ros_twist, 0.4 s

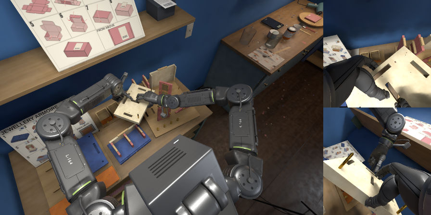R 570 28 316, 31 45 -84, 47 69 55, 61, tips 12 0 104, 19 74 105, 6 73 105, -8 34 56, -18 33 50. L 618 112 319, -11 -54 -83, -58 -64 50, 64, tips 13 -1 104, 20 -77 105, 6 -78 105, -8 -34 56, -18 -33 50. Base. Camera 69 63 1069, 51 -15 -85, -23 -97 4

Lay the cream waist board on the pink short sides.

right_twist: {linear: {x: -0.084, y: 0.056, z: -0.082}, angular: {x: -0.01, y: 0.01, z: -0.28}}
right_gripper: {position: 0.045}
right_thumb: {thumb_x: 0.000, thumb_y: 0.000, thumb_z: 0.000}
right_index: {index_x: 0.000, index_y: 0.000, index_z: 0.000}
right_middle: {middle_x: 0.000, middle_y: 0.000, middle_z: 0.000}
right_ring: {ring_x: 0.000, ring_y: 0.000, ring_z: 0.000}
right_little: {little_x: 0.000, little_y: 0.000, little_z: 0.000}
left_twist: {linear: {x: -0.064, y: 0.039, z: -0.084}, angular: {x: -0.02, y: 0.01, z: -0.28}}
left_gripper: {position: 0.050}
left_thumb: {thumb_x: 0.000, thumb_y: 0.000, thumb_z: 0.000}
left_index: {index_x: 0.000, index_y: 0.000, index_z: 0.000}
left_middle: {middle_x: -0.003, middle_y: -0.002, middle_z: 0.000}
left_ring: {ring_x: 0.000, ring_y: 0.000, ring_z: 0.000}
left_little: {little_x: 0.000, little_y: 0.000, little_z: 0.000}
cmd_vel: {linear: {x: 0.000, y: 0.000}, angular: {z: 0.000}}
